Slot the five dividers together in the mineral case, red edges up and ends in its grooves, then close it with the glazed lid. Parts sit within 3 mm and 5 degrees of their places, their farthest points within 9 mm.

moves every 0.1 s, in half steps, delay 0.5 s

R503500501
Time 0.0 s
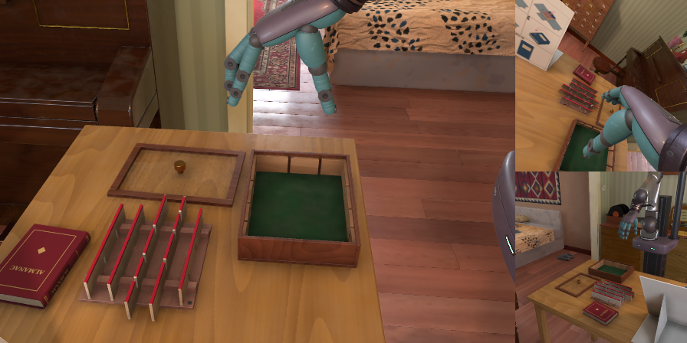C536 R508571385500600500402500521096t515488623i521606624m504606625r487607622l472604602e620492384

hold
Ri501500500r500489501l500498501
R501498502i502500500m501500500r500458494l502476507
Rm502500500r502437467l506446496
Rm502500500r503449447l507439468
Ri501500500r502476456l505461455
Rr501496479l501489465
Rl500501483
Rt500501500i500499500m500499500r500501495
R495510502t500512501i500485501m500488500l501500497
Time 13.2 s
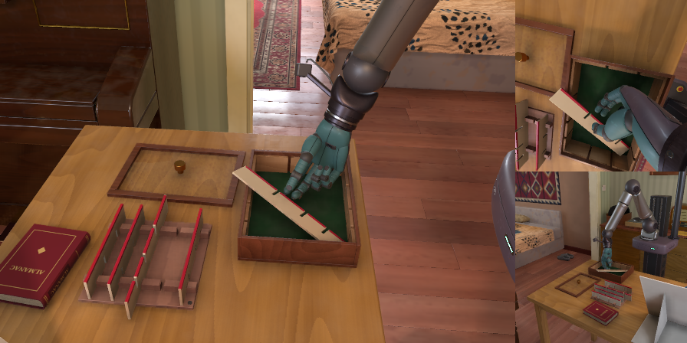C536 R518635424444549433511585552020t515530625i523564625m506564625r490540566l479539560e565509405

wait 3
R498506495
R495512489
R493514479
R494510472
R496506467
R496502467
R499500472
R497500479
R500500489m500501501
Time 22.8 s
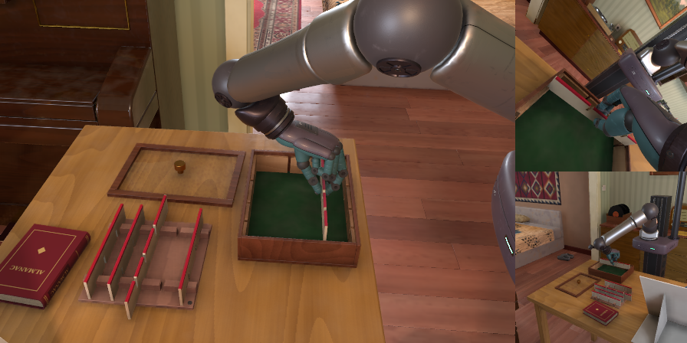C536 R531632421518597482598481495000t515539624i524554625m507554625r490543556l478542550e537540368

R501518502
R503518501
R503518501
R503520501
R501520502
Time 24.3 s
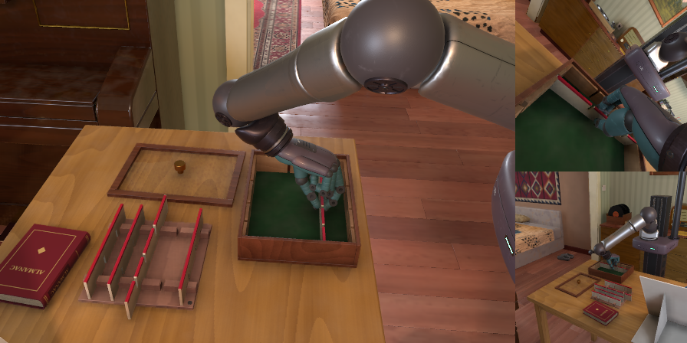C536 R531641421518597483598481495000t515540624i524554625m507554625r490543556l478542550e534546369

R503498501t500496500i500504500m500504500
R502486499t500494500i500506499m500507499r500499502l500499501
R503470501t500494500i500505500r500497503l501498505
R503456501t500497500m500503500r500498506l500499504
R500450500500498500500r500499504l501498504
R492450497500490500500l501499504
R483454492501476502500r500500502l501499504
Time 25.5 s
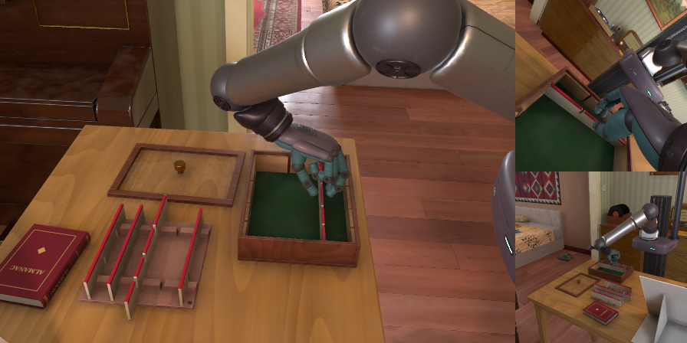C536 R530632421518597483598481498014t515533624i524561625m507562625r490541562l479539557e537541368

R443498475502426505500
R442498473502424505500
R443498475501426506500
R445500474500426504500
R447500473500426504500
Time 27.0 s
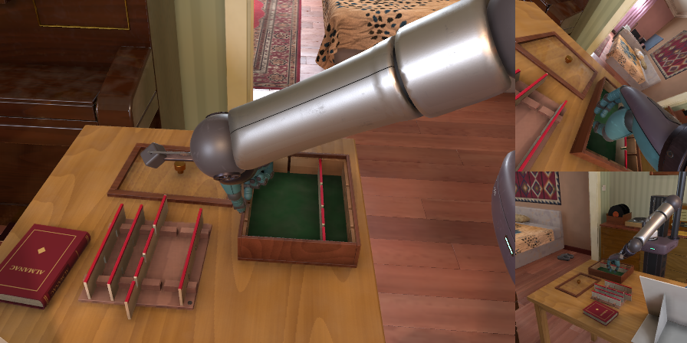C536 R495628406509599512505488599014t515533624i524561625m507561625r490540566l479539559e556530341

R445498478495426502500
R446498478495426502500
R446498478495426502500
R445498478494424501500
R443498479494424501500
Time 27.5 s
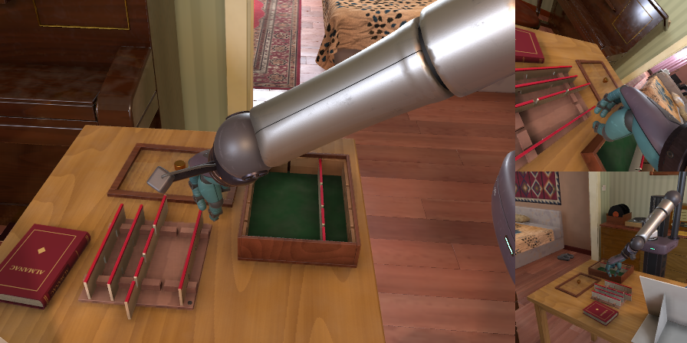C536 R482628401500599511452490587014t515533624i524561625m507561625r490540566l479539559e560524342

R444498481494426501500
R451498482494436501500
R459498485496448500500
R470498491496462500500
R482502495496476502500
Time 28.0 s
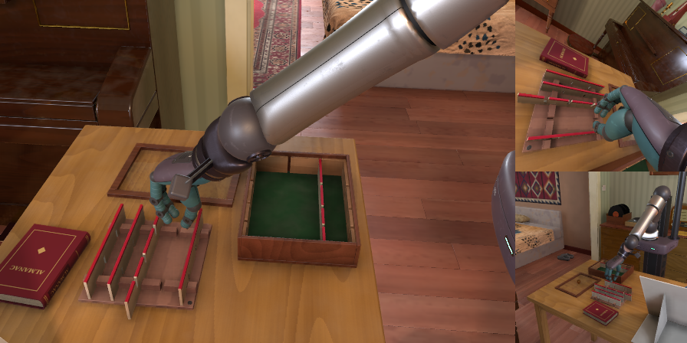C536 R470628396496600506413494550014t515533624i524561625m507561625r490540566l479539559e558518357

R491504500
R497506499498496501500
hold
hold
R503500501500500500500
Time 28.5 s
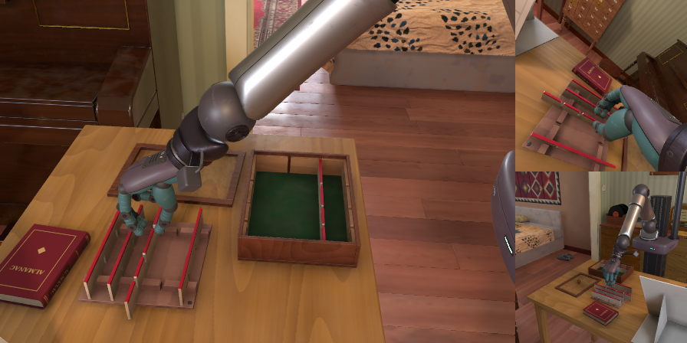C536 R460629392495600502401495511014t515533624i524561625m507561625r490540566l479539559e554515388

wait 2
R501506502
R501514502
R501526502
R501532502
R503534501
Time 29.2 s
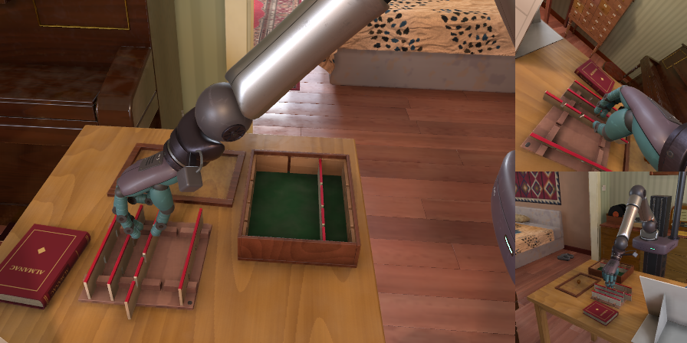C536 R460630391495600501400495508014t515533624i524561625m507561625r490540566l479539559e553517393

R503532501
R503524501
R503516501t500503501i500495500m500495500
Rm500495500
Rt500504500i500495500m500495500
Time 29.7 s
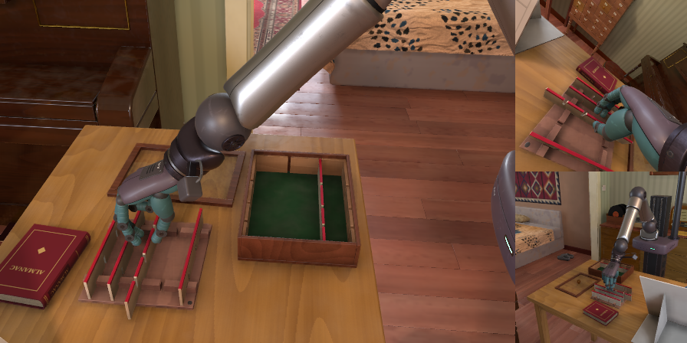C536 R459634392495600501400495508014t515533624i524561625m507561625r490540566l479539559e550519391

R501498502t500506500i500495500m500495500
Rt500506500i500495500m500495500
Rt500503500i500495500m500495500
R503498501t501506497i499497498m499497498
Rt501512495i498495497m499495496r500500497l500500498
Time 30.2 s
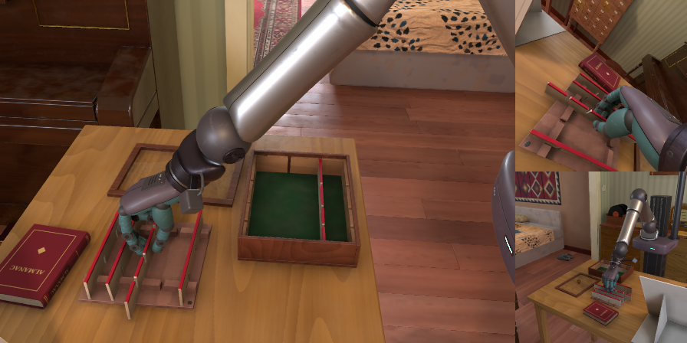C536 R459639392495600501400495508007t515535625i524557625m506557625r490540566l479539559e548522389

Rt502517493i498494497m499494496l501500497
Rr500500497
Rm500493496r500500497l501501497
Ri498493497r500500497
Rl500500498
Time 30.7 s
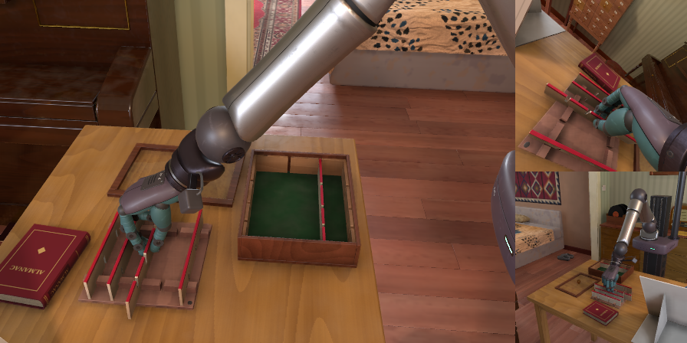C536 R459638392495600501400495508001t515537625i524553626m506553626r490540566l479539559e548522389

Rr500500497l500500498
R503496503
Rr500501497l500501498
hold
hold
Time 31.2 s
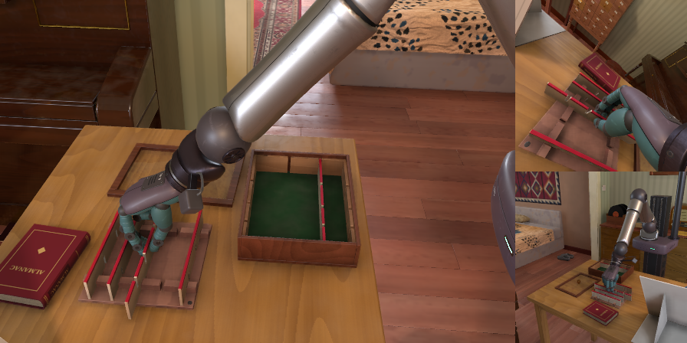C536 R459638392495600501400495508000t515539624i524553625m507553625r490540561l479540555e548522389

R503480501r500501499l500501499
R503458501
R503436501
R506426504r499501499l500501499
R520434511
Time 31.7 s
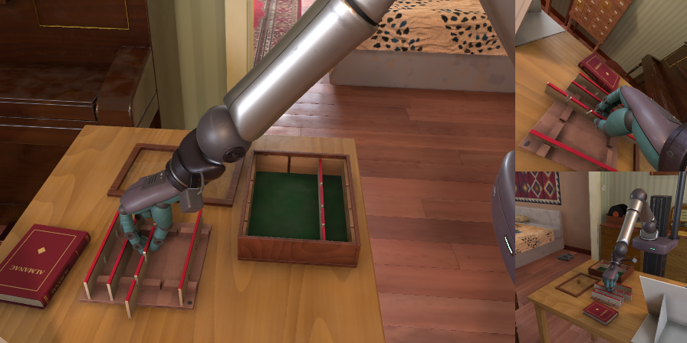C536 R459638392495600501400495508000t515539624i524553625m507553625r490541557l478540552e548521389

R541448524
R575464541
R603476555499500503500
R621486562
R627494566
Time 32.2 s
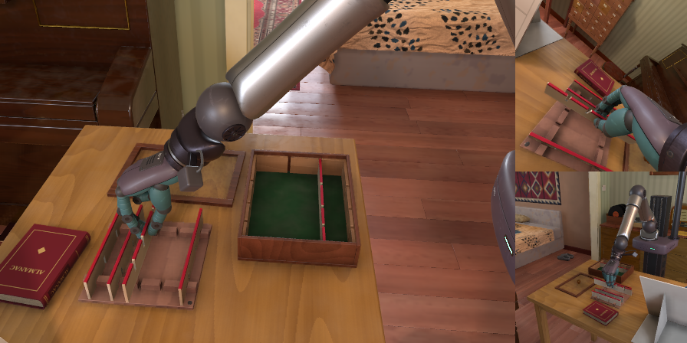C536 R460628392495600501400495508000t515539624i524553625m507553625r490542556l478542551e553517393

R630498567500502500500
R630500567500502500500
R630500567e577470532
R626500567501500502500e575474532
R613502557e567480527
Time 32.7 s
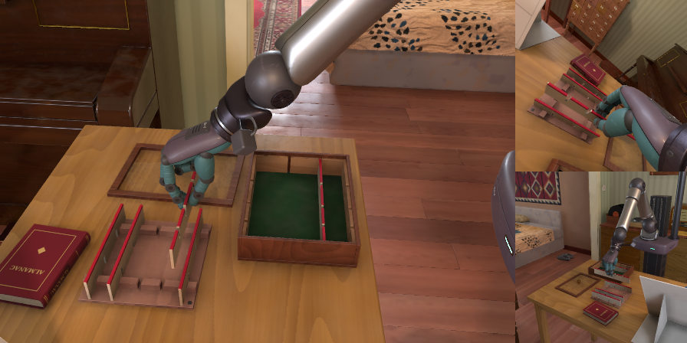C536 R478622402494600500401493508000t515539624i524553625m507553625r490542556l478542551e566507398

R593504547
R566504532
R542504521
R522506510
R511506504
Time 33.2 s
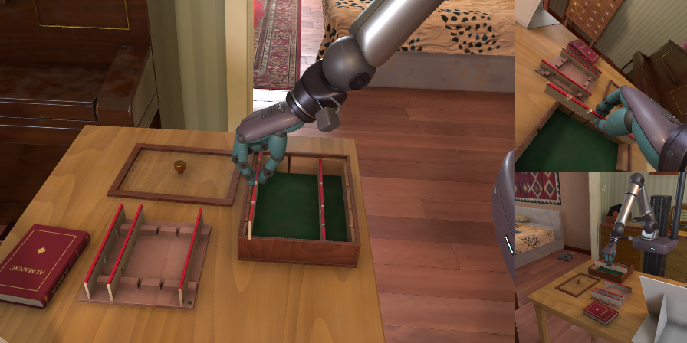C536 R504622416492600501401492509000t515539624i524553625m507553625r490542556l478542551e582500405

R503504501
R503504501
hold
R502502499
hold
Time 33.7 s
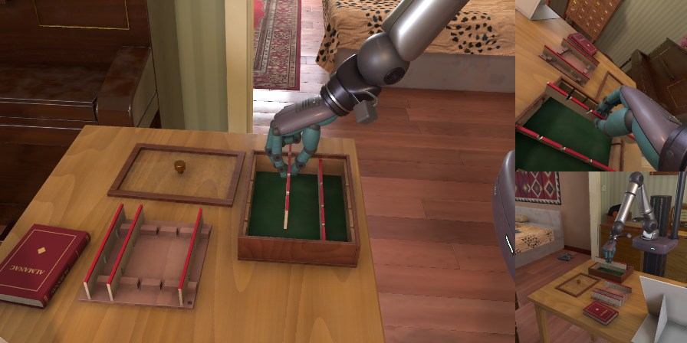C536 R516623422492600501401492508000t515539624i524553625m507553625r490542556l478542551e590498408

R502502499
hold
hold
hold
R501506502502500499500
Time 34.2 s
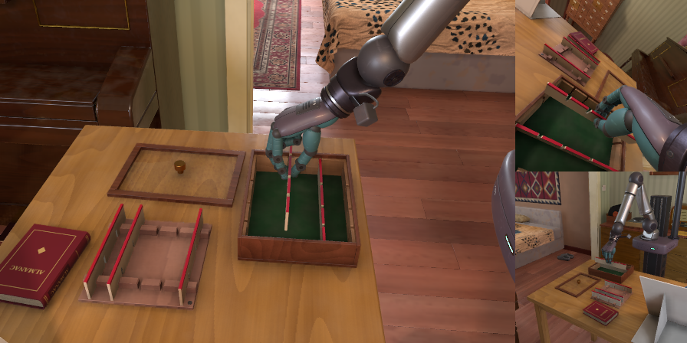C536 R516624422492600501401492508000t515539624i524553625m507553625r490542556l478542551e589498408

R502512504505500498500
R502516504
R501516502504500498500
R502512499
R501508497
R502504495
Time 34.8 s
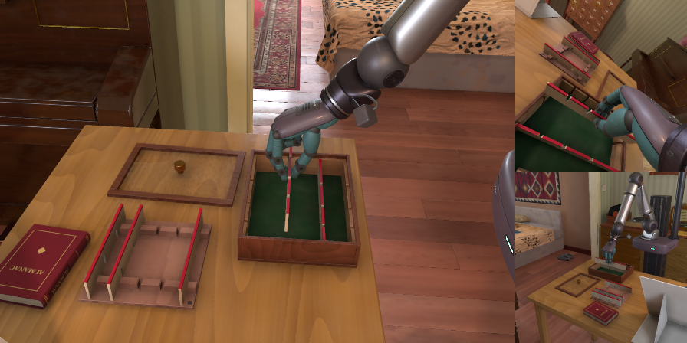C536 R516624422493600501401493508000t515539624i524553625m507553625r490542556l478542551e588498408

hold
R504504498498500501500
R503506501496500500500
R502510504494500501500
R502510504
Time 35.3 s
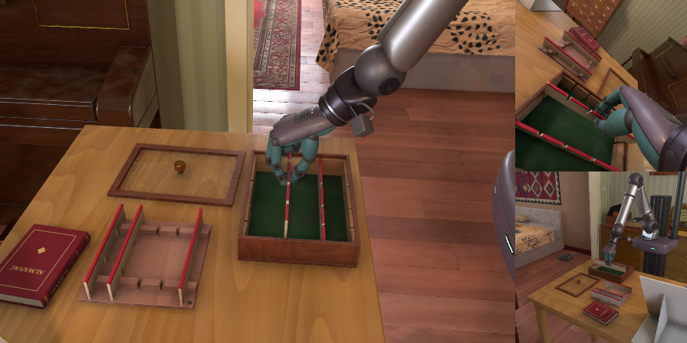C536 R516628422494600504401494508000t515539624i524553625m507553625r490542556l478542551e584499407

R503512501
R503512501
R503512501
hold
hold
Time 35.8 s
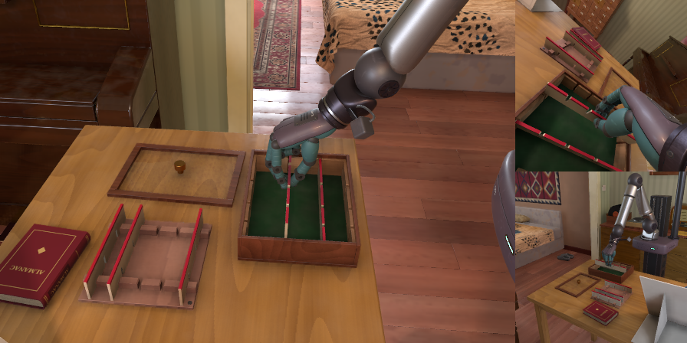C536 R516629422494600502401494508000t515539624i524553625m507553625r490542556l478542551e584500409

hold
hold
R504504500500500500500
R504500500501500502500
R506500499502500504500
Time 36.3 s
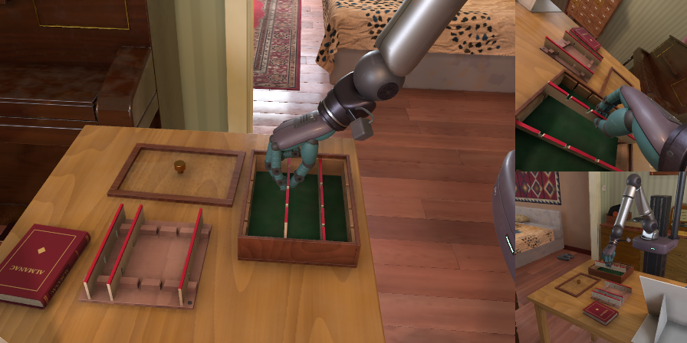C536 R516630422493600501401493508000t515540624i524553625m507553625r490542556l478542551e582501410

R504502500
R504506500502500504500
R503510501
R503514501
R503518501
R504522500
R504524500
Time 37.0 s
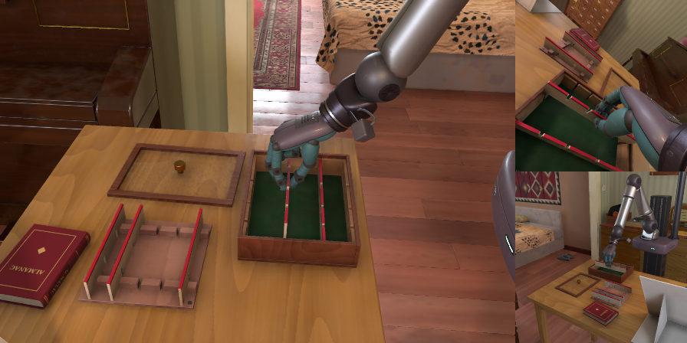C536 R516630422492600501401492508000t515540624i524554625m507554625r490542556l478542551e582501409

R504524498
R502522499
R502522499
R502524499
R502526499
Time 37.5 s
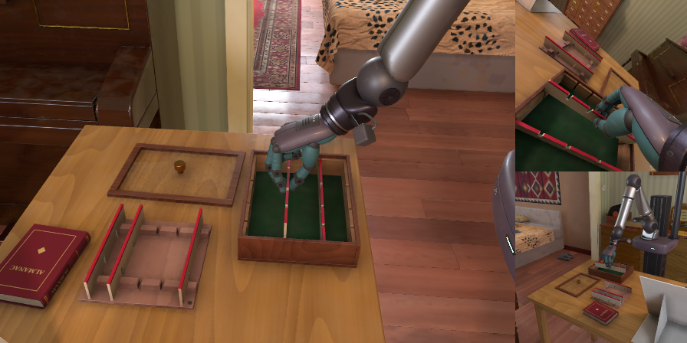C536 R516631422490600502401490508000t515540624i524553625m507553625r490542556l478542551e580502410

R502530499
R502530499
R504530498
R504530500
R503530501
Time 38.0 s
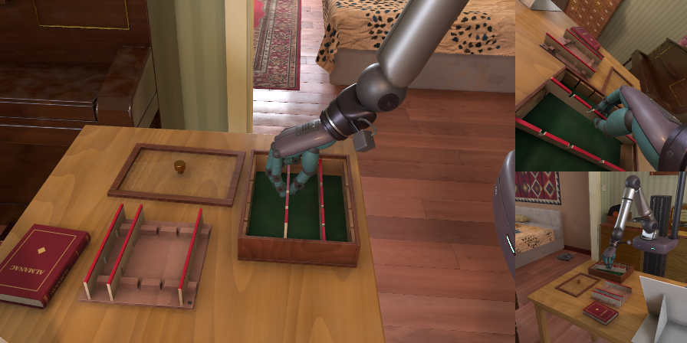C536 R516634422490599502401490508000t515540624i524553625m507553624r490542556l478542551e577503410

R503530501
R503530501
R502526499
hold
R502512499
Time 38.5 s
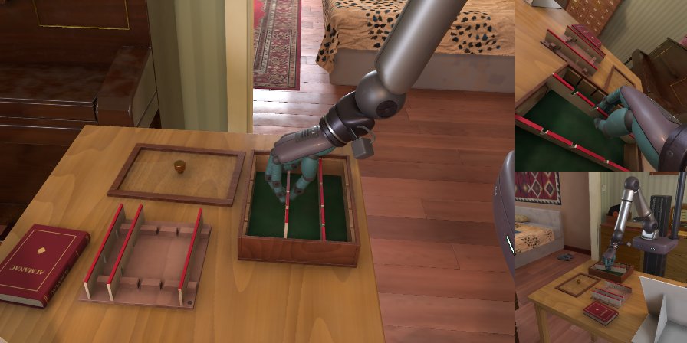C536 R516637422490599502401490508000t515540624i524553625m507553624r490542556l478542551e574505411

hold
hold
R504504498t501517494i498494498m499492497r500500501
R504498498t502523490i498491497m498489495
R502494499502500499500t502524489i498490496m498488494
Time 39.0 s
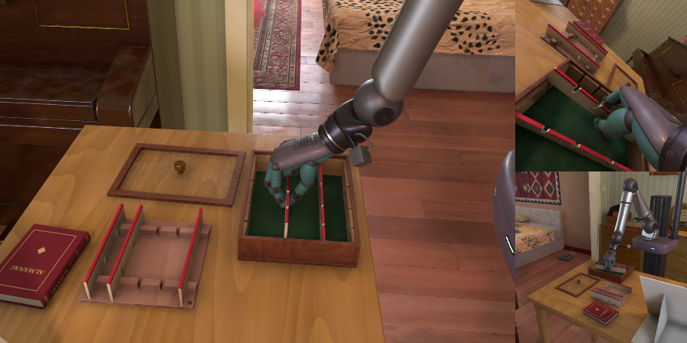C536 R515640422490600502401490508000t515540623i523551624m507552624r489543555l478542550e571507412

R503492501504500500500
R503484501509500500500i497490495
R501474502509500500500
R501466502509500500500m499488493
R503466501
R503468501
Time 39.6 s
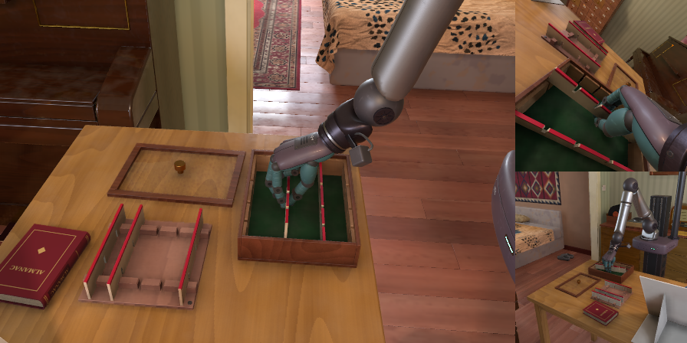C536 R516640422491600503401491508000t515541623i524551625m506552625r490543556l478542551e571507411

R502474499m503487492
R500482500
R500488500
Rt502521491i497490496m497490495
hold
